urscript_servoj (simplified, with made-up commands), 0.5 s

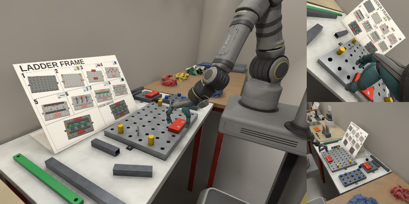R joints -48 17 10 136 -83 34 132, 314 249 81, 1 -1 -100, 100 0 1, 59, tips 13 4 104, 20 75 105, 5 75 105. Torso joints 592. Base. Camera 120 784 388, 46 -81 -37, -86 -51 3
servoj([-0.8406, 0.2887, 0.1758, 2.3794, -1.4475, 0.5936, 2.2993])
rq_move(69)
set_thumb([0.013, 0.004, 0.104])
set_index([0.020, 0.075, 0.105])
set_middle([0.005, 0.075, 0.105])
set_torso([0.592])
set_base([0.000, 0.000, 0.0000])

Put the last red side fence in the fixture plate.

servoj([-0.8406, 0.2898, 0.1758, 2.3780, -1.4465, 0.5939, 2.2980])
set_thumb([0.013, 0.003, 0.105])
set_base([-0.017, -0.087, -0.0016])
